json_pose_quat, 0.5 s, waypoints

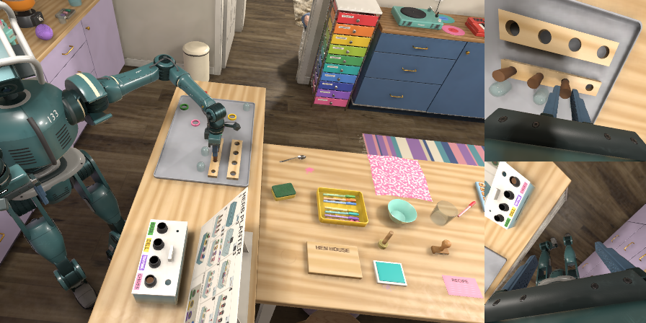R 383 -165 378, 0 0 -100, 0 -100 0, 110. L 353 540 78, 0 0 -100, 61 -79 0, 21. Base. Camera 1055 -180 1084, -42 55 -72, 74 66 7
{"right": {"position": [0.383, -0.165, 0.378], "rotation": [0.001, -1.000, 0.001, 0.000], "gripper": 0.110}, "left": {"position": [0.353, 0.540, 0.078], "rotation": [0.001, 0.946, 0.324, -0.001], "gripper": 0.021}, "base": [0.000, 0.000, 0.000]}

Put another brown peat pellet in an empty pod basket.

{"right": {"rotation": [0.001, -1.000, 0.000, 0.001]}, "left": {"position": [0.390, 0.476, 0.131], "rotation": [0.002, 0.962, 0.274, 0.002], "gripper": 0.019}}
